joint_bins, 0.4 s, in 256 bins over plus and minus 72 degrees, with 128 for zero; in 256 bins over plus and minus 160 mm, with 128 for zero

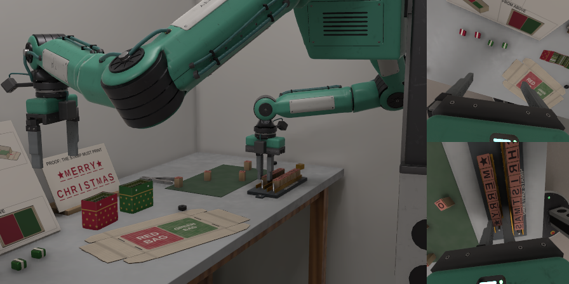R joints -17 36 -6 108 32 -84 115, 350 -398 44, 0 0 -100, -99 17 0, 20. L joints 41 42 -46 94 56 -98 36, 594 303 234, 0 0 -100, 0 -100 0, 110. Torso joints 828. Base. Camera -117 1284 486, 35 -92 -19, -94 -35 -1

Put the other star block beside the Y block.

128 128 128 128 128 128 128 74 128 128 128 128 128 128 128 255 128 128 128 128
